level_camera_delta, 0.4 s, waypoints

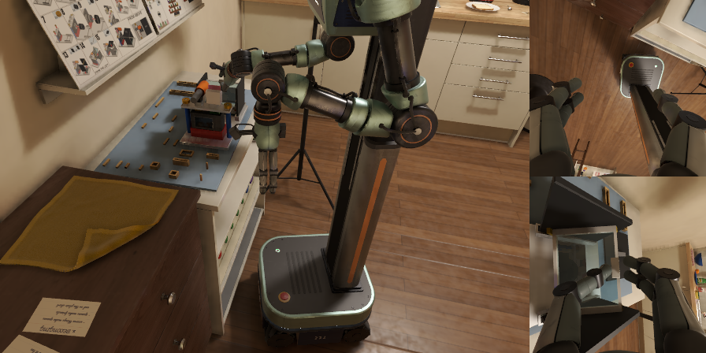R -144 634 1362, -35 59 73, 15 -73 66, 16, tips 0 -17 145, 12 16 147, -12 16 147. L 16 567 710, 0 100 0, -9 0 100, 100, tips 0 60 146, 12 -58 147, -12 -58 147. Base. Camera 789, 2 63 77, 100 -2 0

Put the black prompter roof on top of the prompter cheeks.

R489449508493485477509t500496500i500504499m500504500 L501500499500500500499t500499500i500500500m500500500 B500500500
